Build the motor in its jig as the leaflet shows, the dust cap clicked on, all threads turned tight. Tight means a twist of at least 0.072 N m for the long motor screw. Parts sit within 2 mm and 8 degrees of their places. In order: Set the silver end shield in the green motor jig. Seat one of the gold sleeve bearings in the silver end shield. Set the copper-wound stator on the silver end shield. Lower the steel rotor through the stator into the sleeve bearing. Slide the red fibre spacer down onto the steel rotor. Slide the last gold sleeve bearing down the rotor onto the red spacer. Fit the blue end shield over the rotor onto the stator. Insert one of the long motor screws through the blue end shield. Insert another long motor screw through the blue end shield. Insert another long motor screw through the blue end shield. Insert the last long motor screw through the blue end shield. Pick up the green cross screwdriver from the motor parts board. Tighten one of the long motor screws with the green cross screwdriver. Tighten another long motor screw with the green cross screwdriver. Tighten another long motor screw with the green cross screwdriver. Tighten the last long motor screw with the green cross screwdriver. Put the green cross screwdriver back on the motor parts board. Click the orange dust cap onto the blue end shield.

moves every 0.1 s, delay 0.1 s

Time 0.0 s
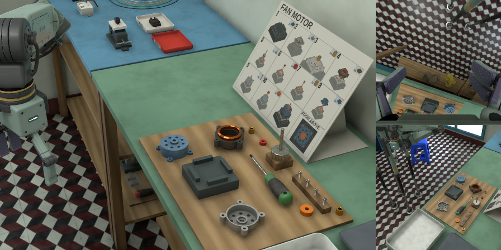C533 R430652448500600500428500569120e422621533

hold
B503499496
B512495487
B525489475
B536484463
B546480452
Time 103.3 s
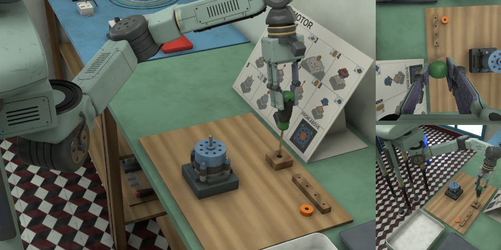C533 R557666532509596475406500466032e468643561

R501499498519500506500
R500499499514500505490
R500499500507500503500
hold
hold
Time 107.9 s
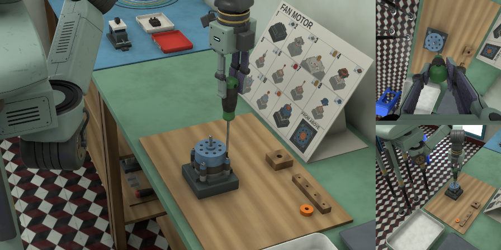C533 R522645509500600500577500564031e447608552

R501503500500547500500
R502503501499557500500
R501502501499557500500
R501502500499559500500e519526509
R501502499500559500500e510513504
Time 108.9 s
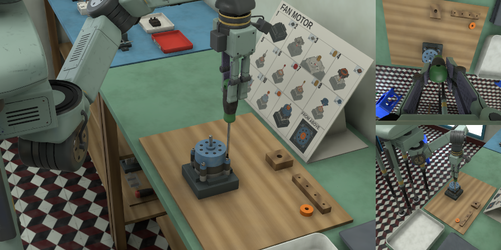C533 R523646508501600500538500408031e457622558

R499502499500559500500e501502501
R499502499500559501500e502502501
R499502499500560501500e501501500
R499502499500559500500e499499500
R499502500500559500500e501502501
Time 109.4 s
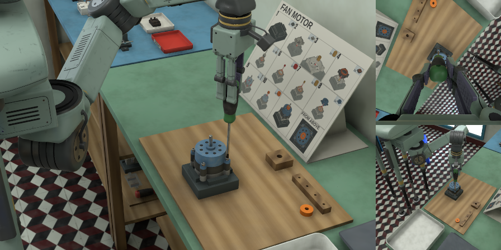C533 R523646508501600500435500424031e458622558

R499502500500559500500e501502501
R499502500500559500500e499500500
R498502500500560500500e497499500
R498502501500559500500e498500500
R499502501500559500500e499501501
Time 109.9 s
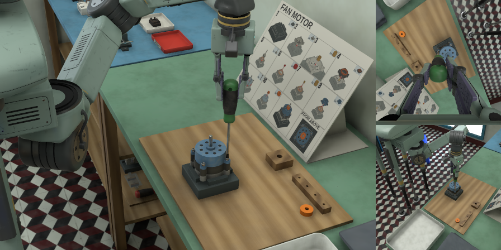C533 R523646507500600499403500522031e457622558

R499502501500559500500e499501501
R499502501500559500500e498499500
R500502501500559500500e498500500
R500502501500559500500e500502501
R500502501500554500500e504508503
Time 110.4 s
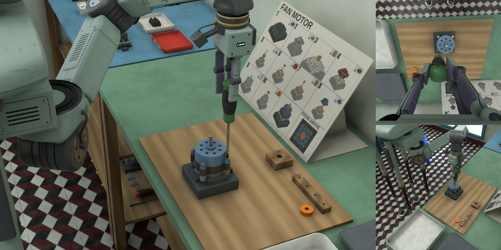C533 R522646508500600500476500597031e457622558

R500502501500535500500
R500502501500513500500
hold
R500502500
R500501500500499500500
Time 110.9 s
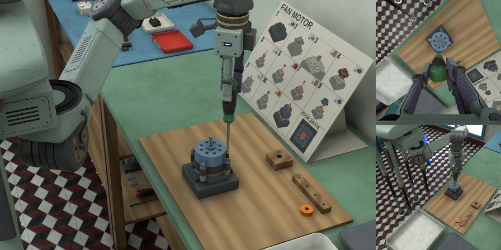C533 R522646508500600500528500596031e458625559

R500498500500494500500
R500494500500486500500
R500494499500468500500e487478493
R500497498500451500500e479471490
R500499499500444500500e482476491
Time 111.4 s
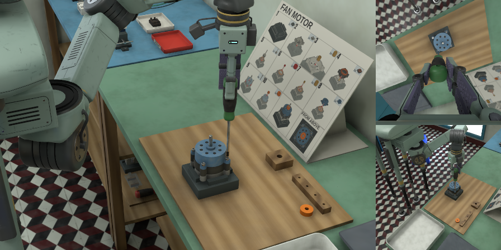C533 R522644508500600500493500600031e456620557

R501500499500442500500e491488495
R501500499500442500500e498496498
R501500499500443500500e501500500
R501499500500441500500e502501501
R501500500500441500500e503502501
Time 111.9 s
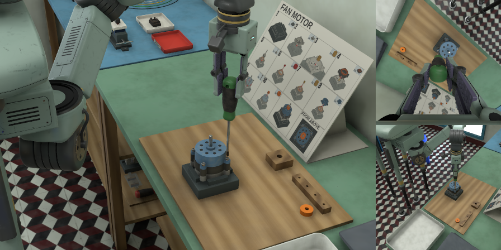C533 R522644507500600500409500541031e451613554

R501500500500442500500e500499499
R502500500500441500500e499497498
R501499501500442500500e499498499
R501500501500441500500e500500500
R501500501500442500500e501502501
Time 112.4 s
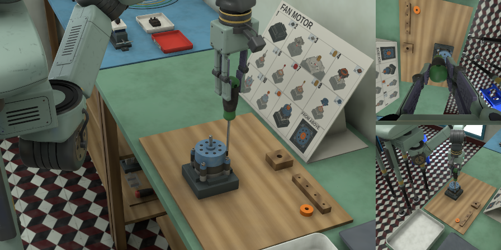C533 R523644508500600500422500438031e451613554

R501500501500442500500e502503501
R500500501500442500500e502503501
R500500501500442500500e498498499
R500500501500441500500e497496499
R499499501500442500500e498498500
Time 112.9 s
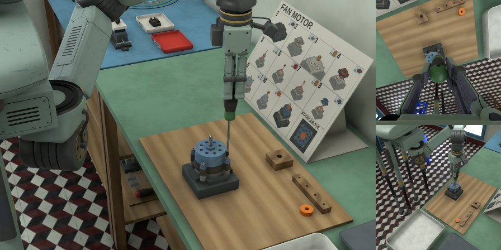C533 R524644508500600500519500402031e451613554

R499499501500441500500e500501501
R499500501500441501500e501503501
R499500501500442501500e501503501
R499501501500445500500e495496498
R499504500500466500500
